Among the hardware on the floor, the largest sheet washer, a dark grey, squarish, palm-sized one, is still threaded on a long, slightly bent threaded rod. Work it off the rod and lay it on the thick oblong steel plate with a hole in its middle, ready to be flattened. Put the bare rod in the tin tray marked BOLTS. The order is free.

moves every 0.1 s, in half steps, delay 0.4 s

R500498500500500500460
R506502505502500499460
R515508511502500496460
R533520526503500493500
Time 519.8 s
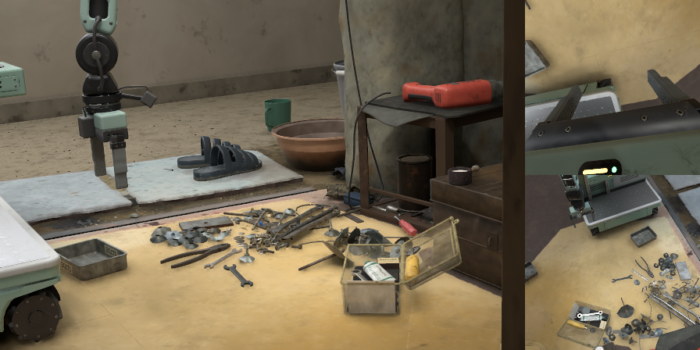C514 R419591624500600500547500412110e422447628

R553532540505500489500
R573544554506500488460
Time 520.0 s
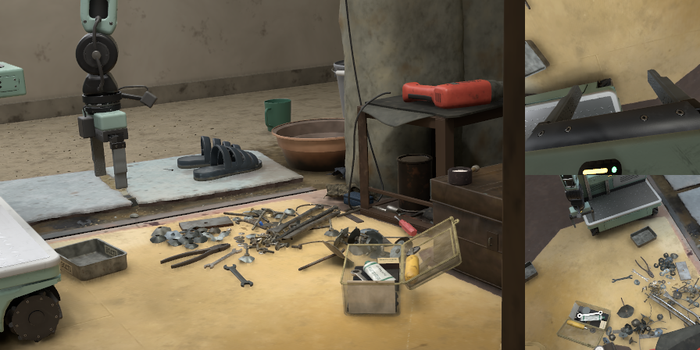C514 R419591624500600500547500412110e422447628

R585550560508500484466
R591554565509500481500
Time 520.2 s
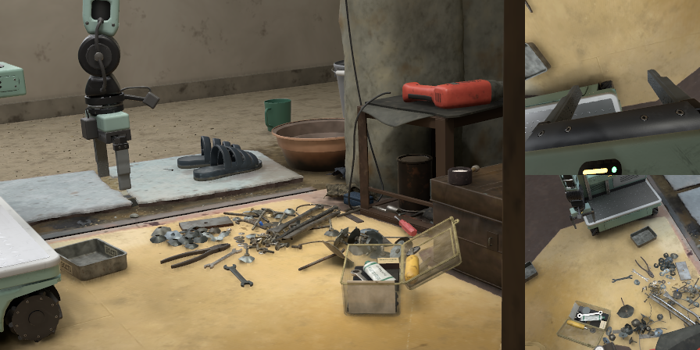C514 R421592625501600501547500412098e422447628

R592554567509500481500
R592554567509500481500
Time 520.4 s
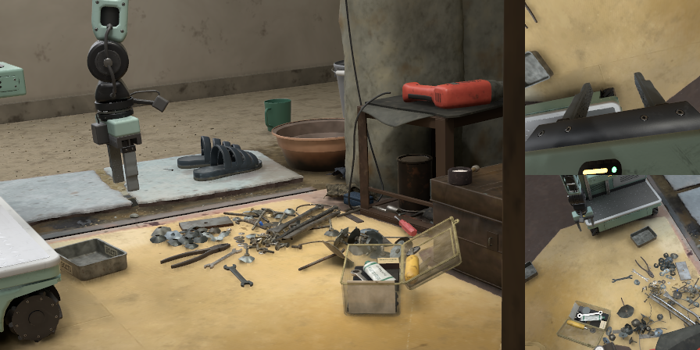C514 R426595630504600503547500412055e425450630

R590554568510500483500
R592554567510502483500
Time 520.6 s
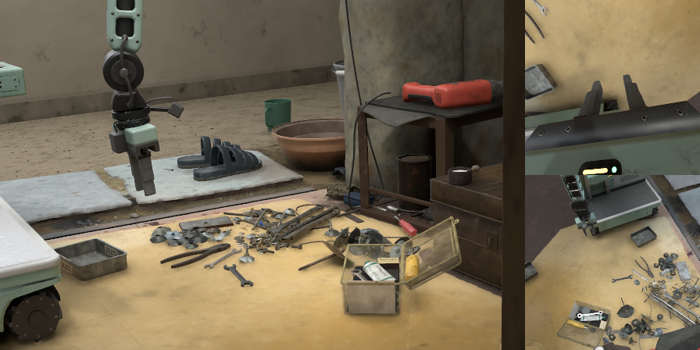C514 R435601635509599505547500412036e430455632

R592552567509500481500
R591552565507500483500
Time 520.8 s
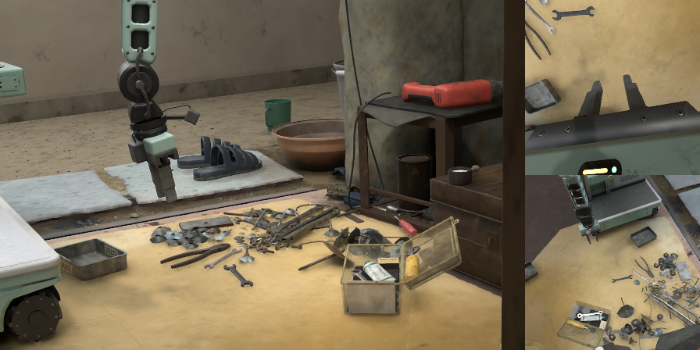C514 R444606642515599508547500412036e434461636

R592552567509500481500
R592552567510502483500
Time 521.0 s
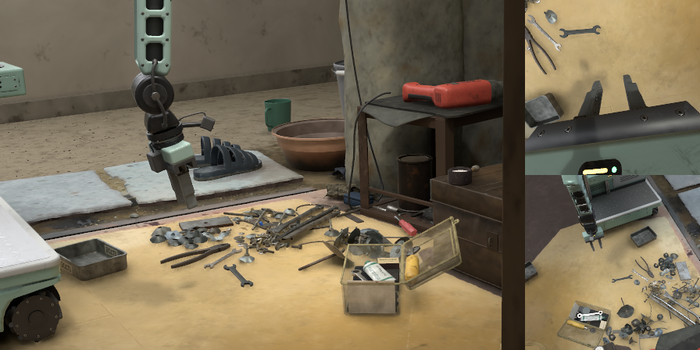C514 R453612649521597511547500412036e438468638

R588552565510500483500
R591552565509500481500
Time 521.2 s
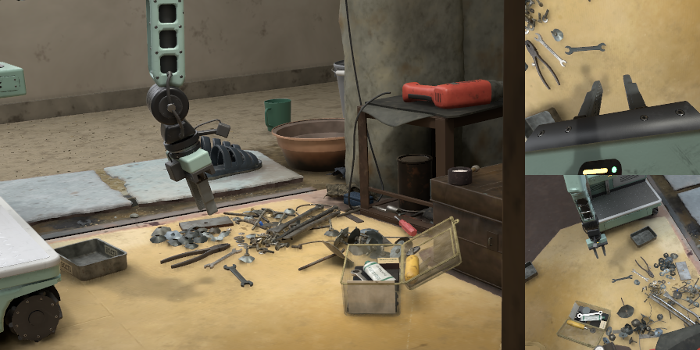C514 R462617655526595514547500412036e441474641

R591552565509500481500
R592550567509500481500
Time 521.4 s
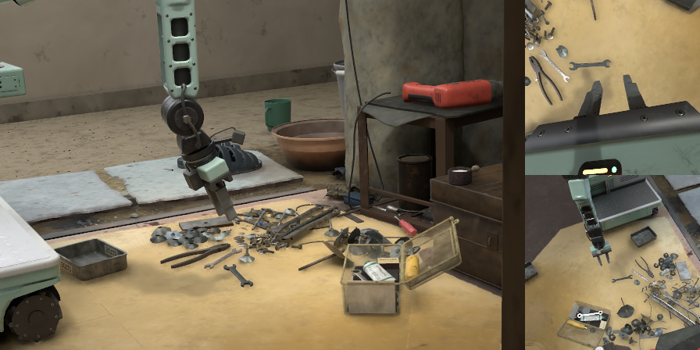C514 R471622661532593517547500412036e444481645

R592552567509500481500
R587550563507500483500
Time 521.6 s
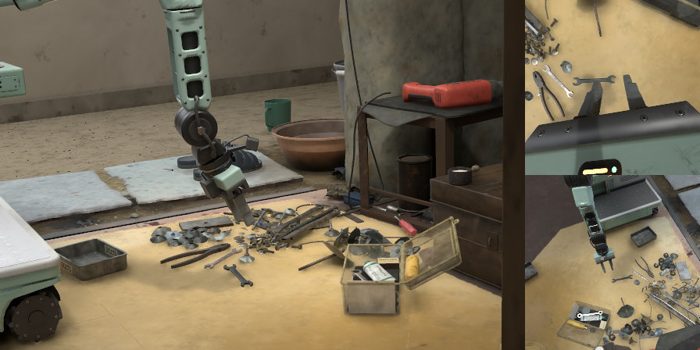C514 R480628668536591520546500411036e446488647

R581544558508502484500
R565534547506500488500
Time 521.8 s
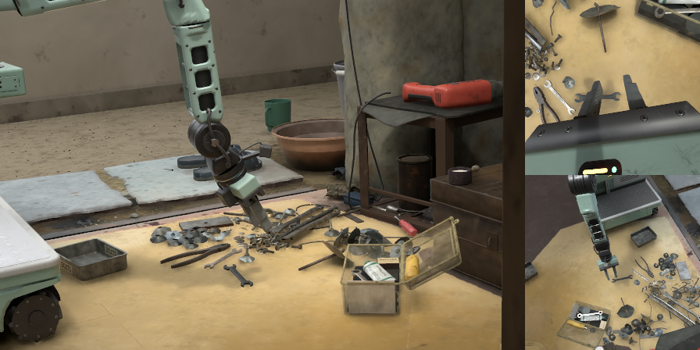C514 R488633674542588522546500411036e447496649

R544522530504500492500
R523510515501500494500
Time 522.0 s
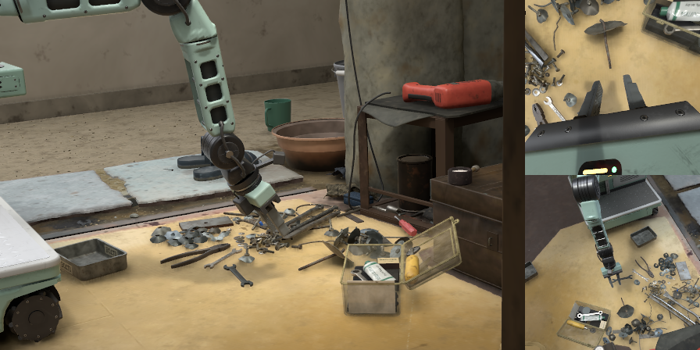C514 R497638681547585525546500411036e448505652

hold
hold
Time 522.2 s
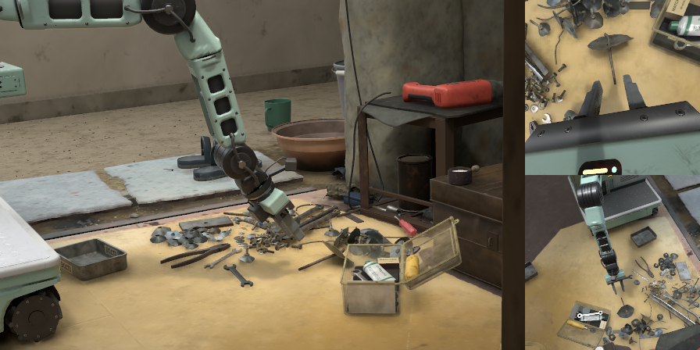C514 R505643686551582527546500411036e448514655

hold
R500498500
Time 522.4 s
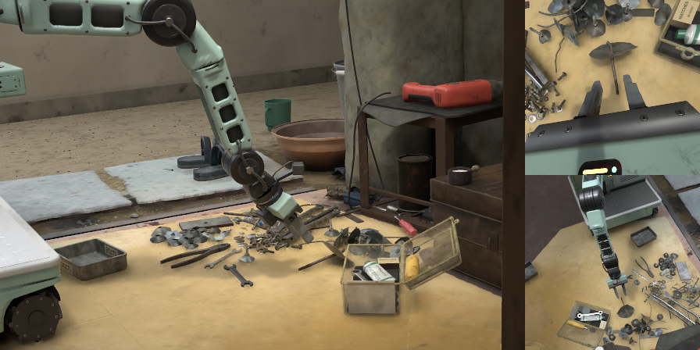C514 R509645689553581527546500411036e448519656

R502500499
R503510500
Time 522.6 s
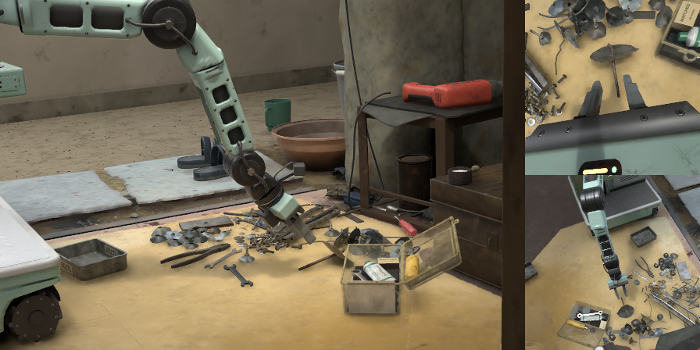C514 R509645689553580527546500411036e447520656

R507522503502502499500
R511542505502504499500
R516552506500504500500
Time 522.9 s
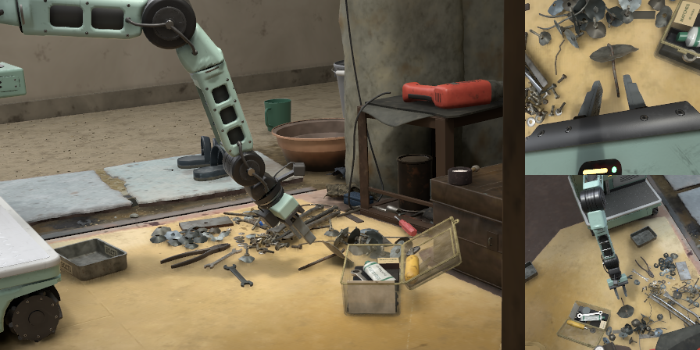C514 R509645689553580527546500411036e447520656

R513552505500504500500
R512538503
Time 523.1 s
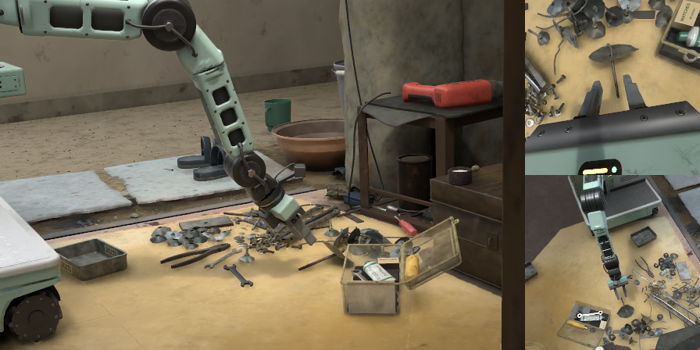C514 R510647689553580527546500411036e447521656

R506526501
R506518501500500500464
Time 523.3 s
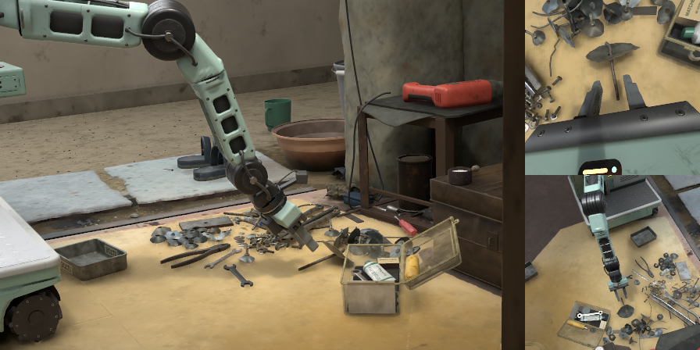C514 R511651690554580527544500410036e447526657

R503512500
R500508500
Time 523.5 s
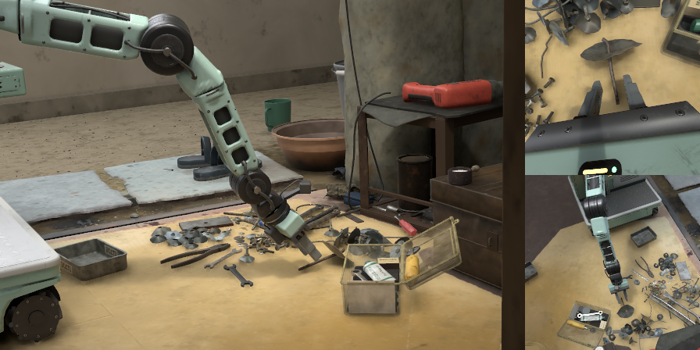C514 R512657690554580526543500410036e445533657

hold
hold
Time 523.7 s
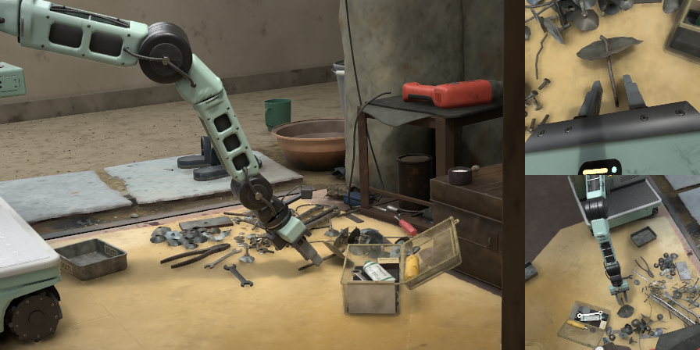C514 R513659690554580526543500410036e444537657

hold
hold
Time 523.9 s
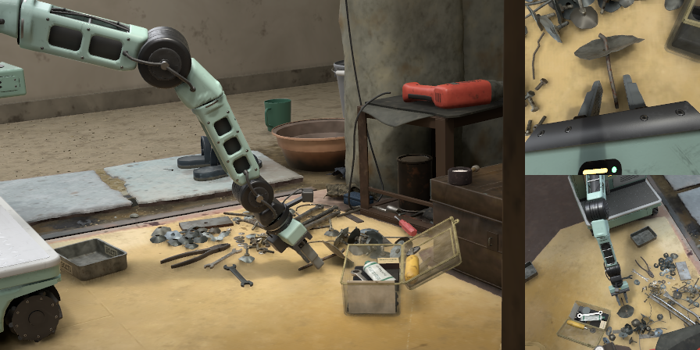C514 R513660691554580526543500410036e444539657

hold
hold
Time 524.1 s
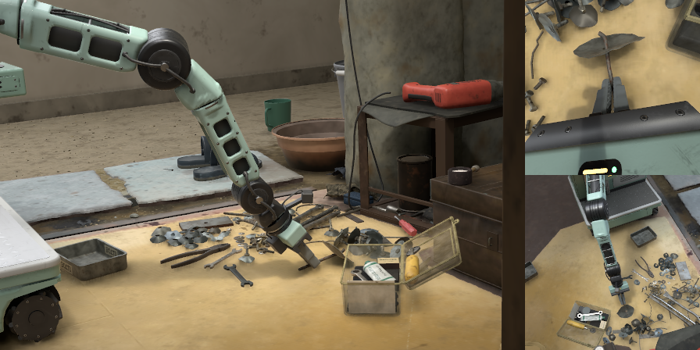C514 R513661691554580526543500410005e444539657

hold
R500494500
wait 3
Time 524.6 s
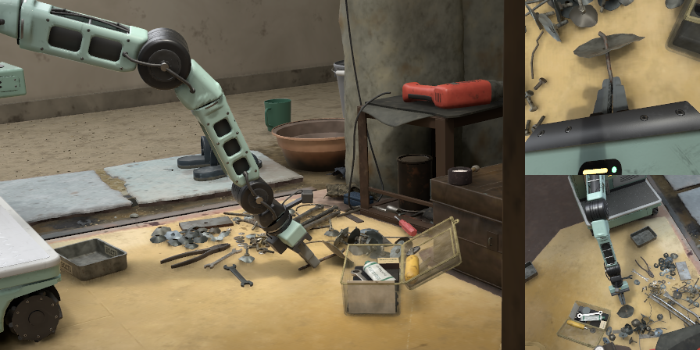C514 R513661690554580526543500410004e444539657

R500484500
R500470500
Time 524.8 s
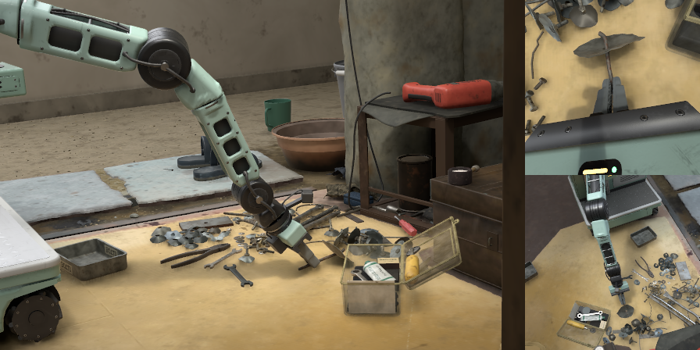C514 R513661690554580526543500410004e444539657

R501452502
R497442502
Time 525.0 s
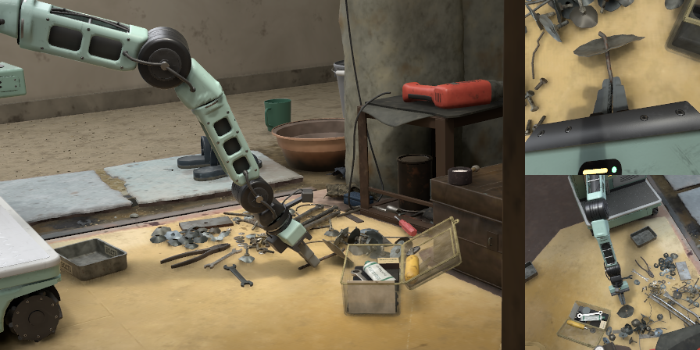C514 R513660690554580526543500410004e444539657

R491426509
R486414518500502500500
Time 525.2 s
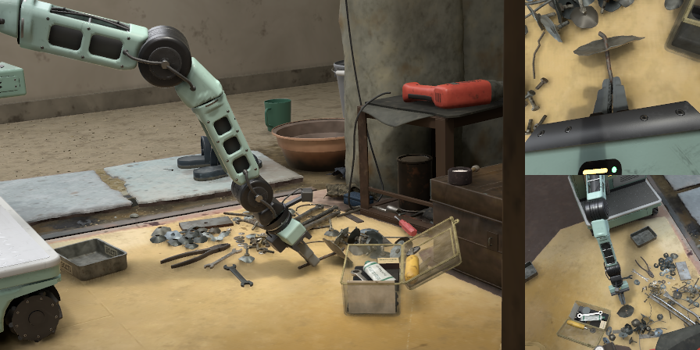C514 R513659690554580526543500410004e444538657

R468422538501504502500
R447440557502504503500
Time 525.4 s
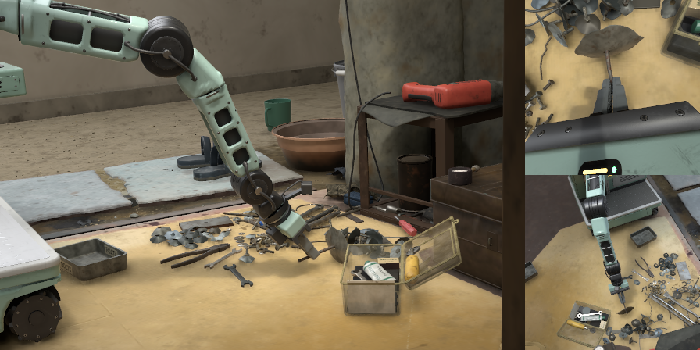C514 R513655691554580526543500410004e445534658

R430468574503506505500
R424488583505506504500
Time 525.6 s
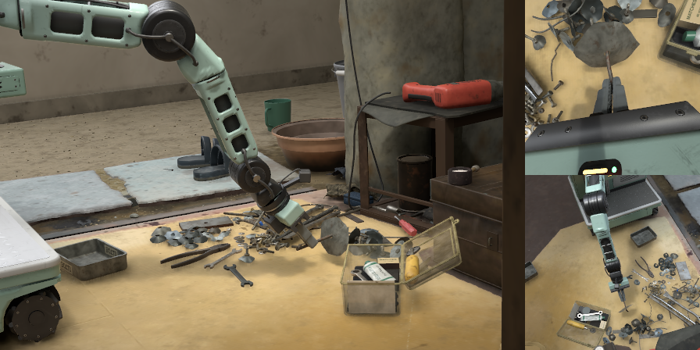C514 R512647691554580526543500410004e446526658

R419500590505506504500
R416502592505506504500
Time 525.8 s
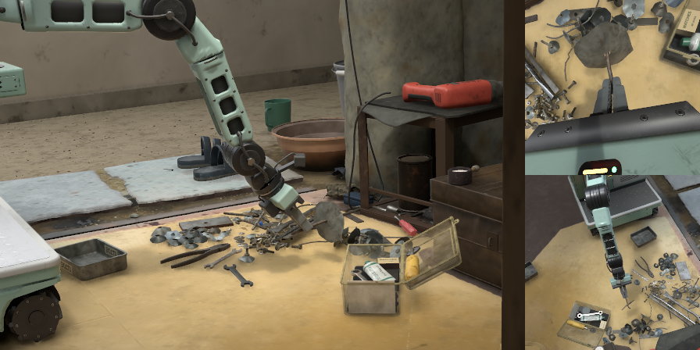C514 R509640695554580526542501409004e447517662

R417500591502506503500
R417500591503506505500e457492580
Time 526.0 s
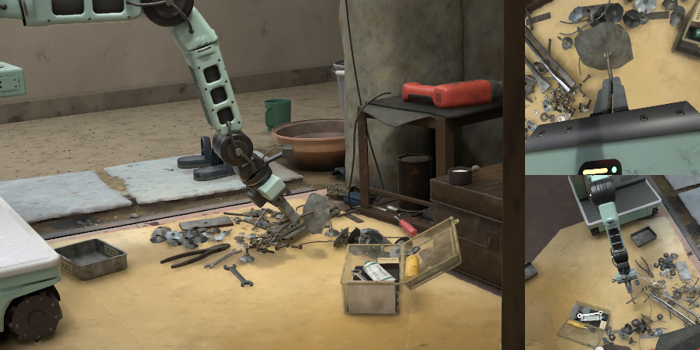C514 R502638703553581526540503408004e445511669

R416500589503506505500e456496573
R417500591505506504500e450500575
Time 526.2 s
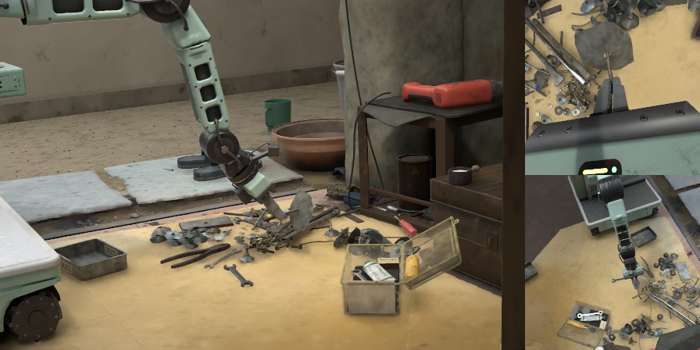C514 R494638712553581526538505408004e442510677

R416500592504506502500e444500577
R416500589505506504500e440502575
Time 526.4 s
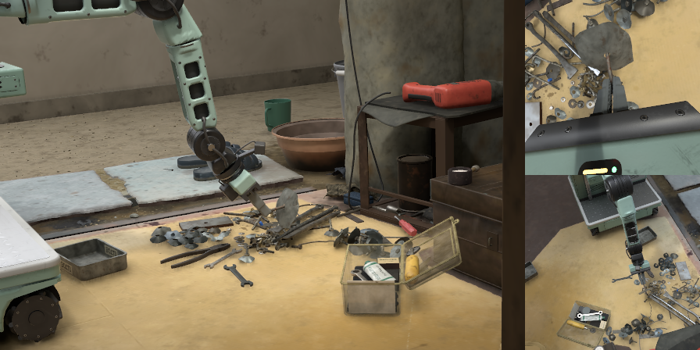C514 R486638720552581526536506407004e438509686

R418502588505506504500e437502570
R417502591505506504500e431504569
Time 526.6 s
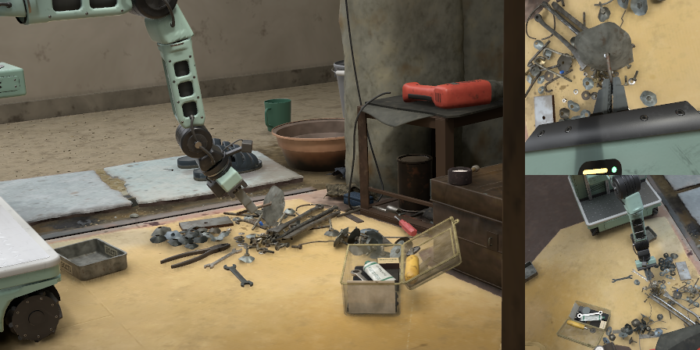C514 R478638729551582526534508406004e434509693

R419498590503506505500e430504564
R419500590503506505500
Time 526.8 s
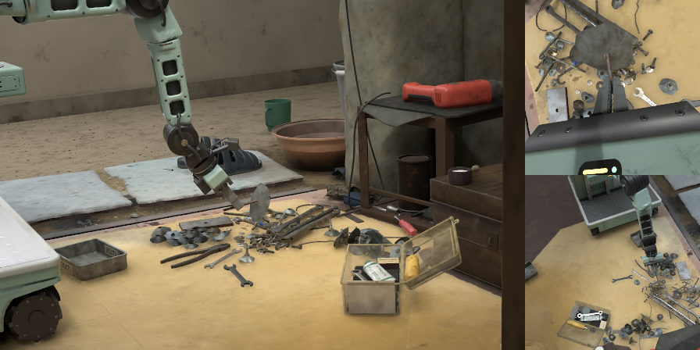C514 R470638738551582526532510406004e428508701

R421504586505506504500
R427512579504506502500
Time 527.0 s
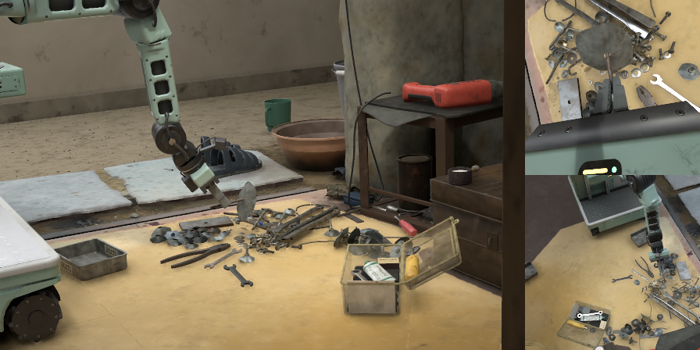C514 R462639747550582526530512405004e422509708

R434520569504504502500
R443528561
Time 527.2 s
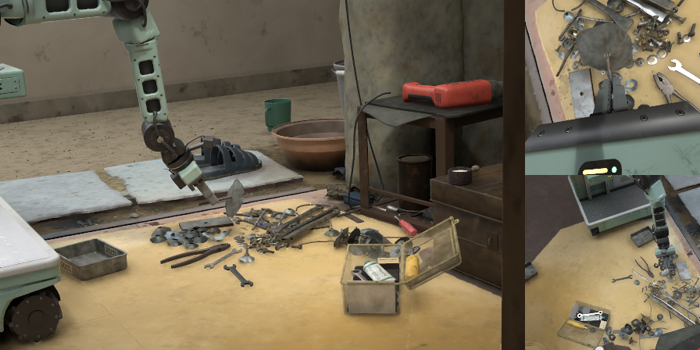C514 R454639755549583526527514405004e416509714

R461526542501502502500
R474518529
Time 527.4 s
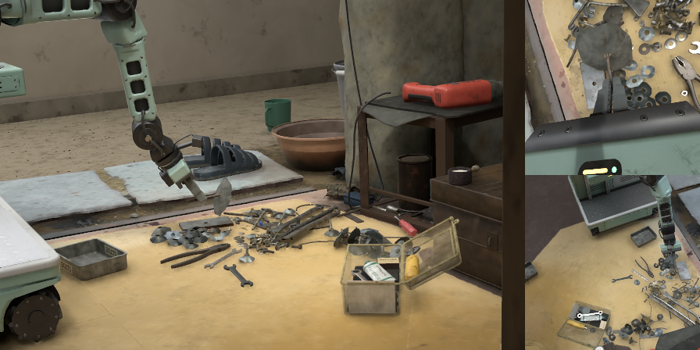C514 R447640764549583526525516404004e408511720

R488508514
hold
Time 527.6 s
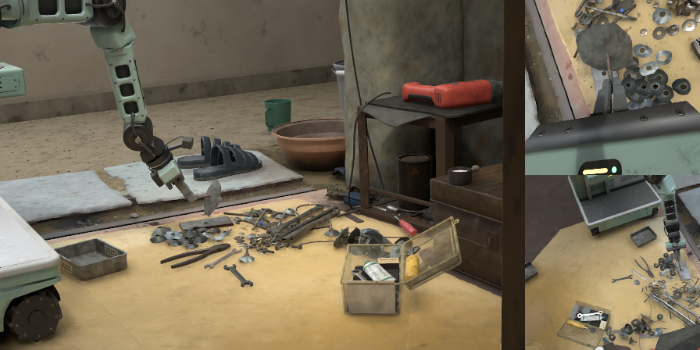C514 R440642770548583527524517404004e401513724

hold
hold
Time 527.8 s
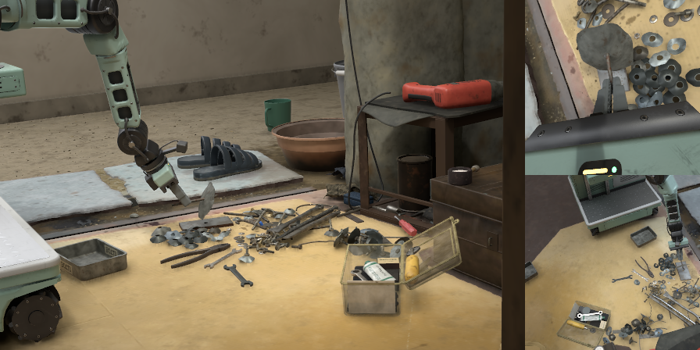C514 R437645774548584526523517404004e396517727

R494500499499500506500
R488504497498500514500
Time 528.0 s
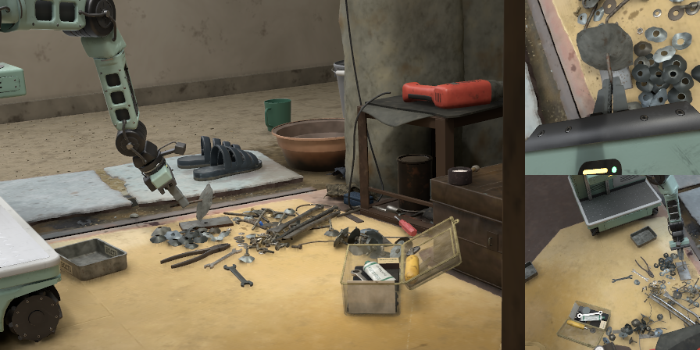C514 R435646776548584526523517404004e395519727

R479506495495500521500
R477508495494500526500e506494498
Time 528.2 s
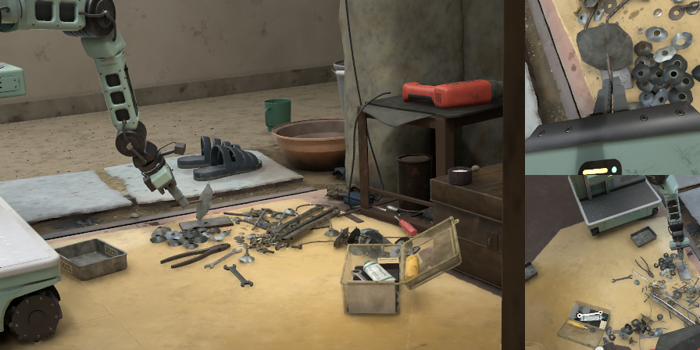C514 R435646776548584526523517404004e395519728

R478506496494500529500e528498487
R488504497494500529500e569506463
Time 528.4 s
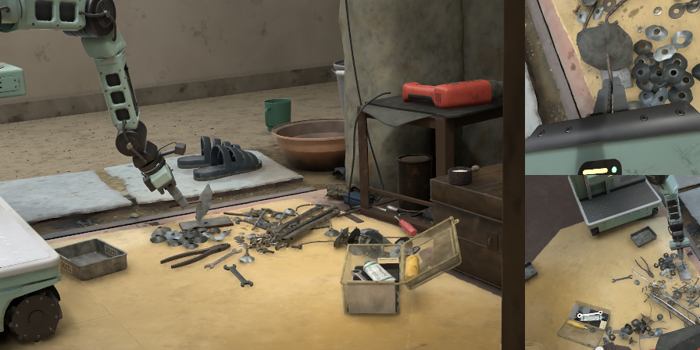C514 R435647775546585526522517404004e395519727

R497500500494500529500
R506498501494500529500
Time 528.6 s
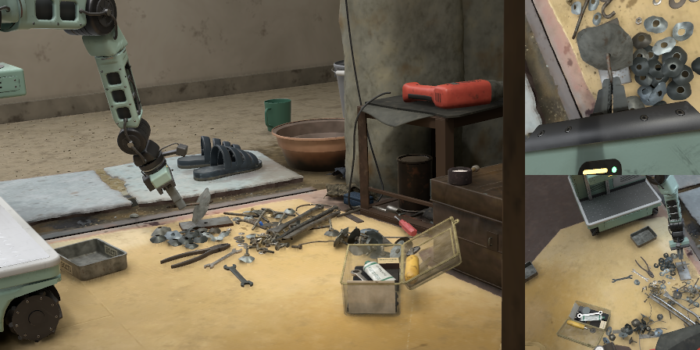C514 R433647775539589524521517404004e395518727

R512494503494500529500
R512496503494500529500
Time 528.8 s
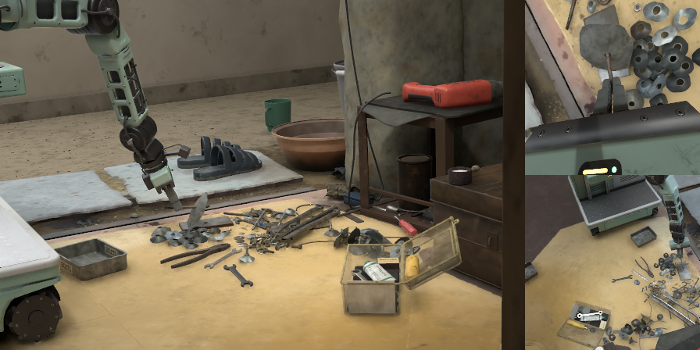C514 R431648775530593522519517403004e397518727

R511496502494498529500
R510498500494498529500
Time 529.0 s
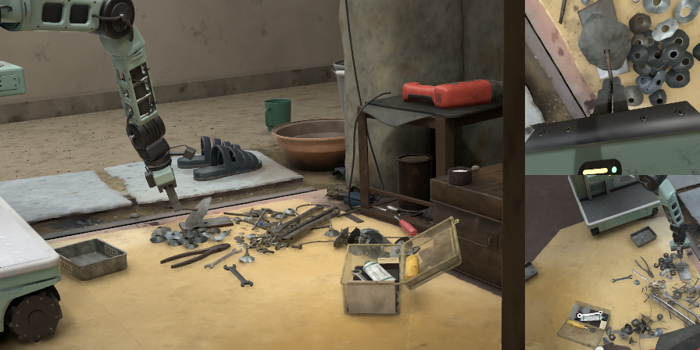C514 R431649775522596520517517403004e406519721

R507496500494498529500
R502494499494500529500
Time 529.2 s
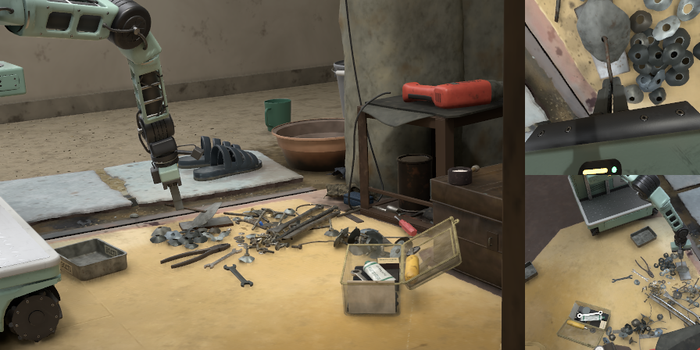C514 R432648775512598518515516402004e416523713

R497490500494500529500
R496488498495500528500
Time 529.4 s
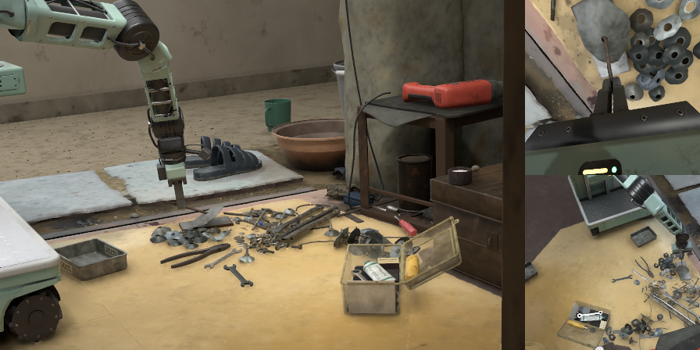C514 R433648775502599516514516402004e421528707

R497484500495498523500
R496480498495498521500
